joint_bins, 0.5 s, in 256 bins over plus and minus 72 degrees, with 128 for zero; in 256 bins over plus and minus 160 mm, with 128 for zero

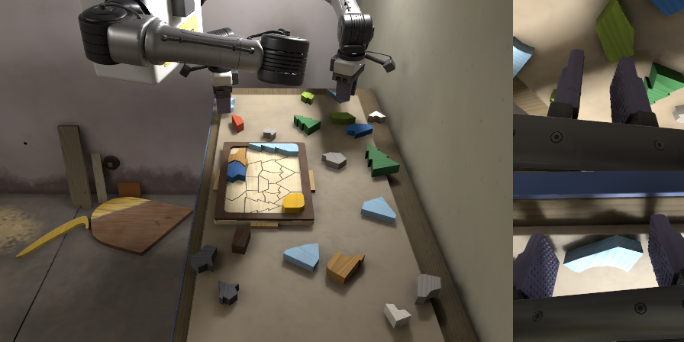R joints 87 -4 -110 135 -107 79 115, 179 41 34, 0 0 -100, -44 90 0, 82. L joints 89 27 -97 98 89 -83 57, 523 85 95, 0 0 -100, -23 -97 0, 27. Torso joints 415. Base. Camera 622 -1013 653, -24 75 -61, 95 30 0

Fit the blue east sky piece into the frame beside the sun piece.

128 128 128 128 128 128 128 181 128 128 128 128 128 128 128 73 128 128 128 128
